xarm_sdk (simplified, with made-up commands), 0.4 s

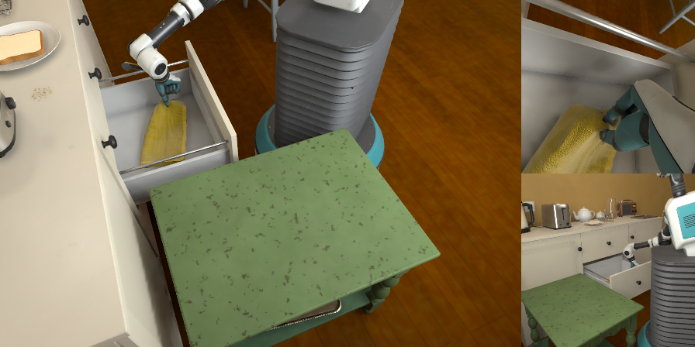R 339 -507 437, 22 8 -97, -90 -36 -23, 0, tips 10 35 125, 17 49 125, 6 45 63, -10 43 56, -22 42 51. Camera 1096 311 1383, -53 -29 -80, -48 88 0
arm.set_servo_cartesian([339.3, -507.3, 436.9, -166.4, -0.1, -68.3])
arm.set_gripper_position(0)
arm.move_thumb(9.7, 34.9, 124.8)
arm.move_index(17.2, 49.3, 125.0)
arm.move_middle(6.3, 45.0, 62.9)
arm.move_ring(-9.7, 42.9, 55.7)
arm.move_little(-22.0, 41.7, 50.8)

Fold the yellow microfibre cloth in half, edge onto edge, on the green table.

arm.set_servo_cartesian([338.0, -508.9, 434.0, -166.7, -0.3, -67.7])
arm.move_thumb(15.6, 49.2, 120.5)
arm.move_index(19.7, 35.4, 119.1)
arm.move_middle(6.3, 44.5, 63.3)
arm.move_ring(-9.8, 42.5, 55.9)
arm.move_little(-21.7, 41.7, 50.8)
